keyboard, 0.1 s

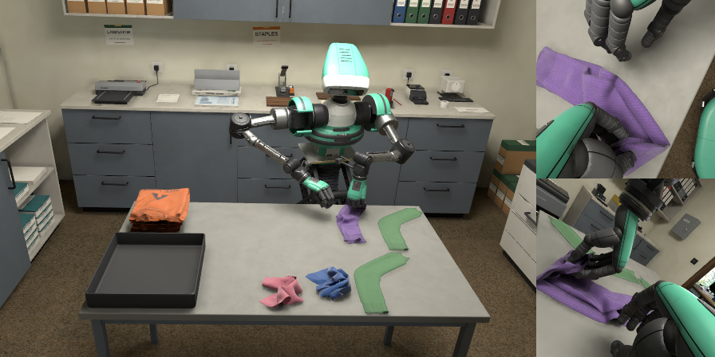R 280 957 1725, 32 93 -21, 78 -38 -50, 20, tips 15 29 124, 21 65 125, 4 65 125, -12 65 121, -28 68 110. L 416 968 1777, 26 82 51, 38 -57 73, 0, tips 16 -44 122, 21 -58 125, 4 -54 124, -13 -51 122, -27 -54 109. Base. Camera 1012, 1 44 90, 100 -3 0

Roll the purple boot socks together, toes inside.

L> w1
